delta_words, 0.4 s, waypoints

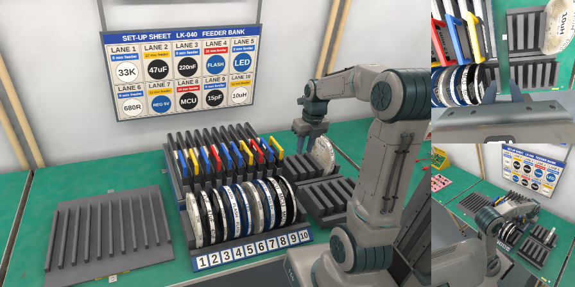R 325 602 823, 0 100 0, 96 0 29, 28. Base. Camera 827, 2 58 81, 100 -3 0

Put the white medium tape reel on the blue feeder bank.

R right 103 down 24 away 128 tipaway 0 B500500500
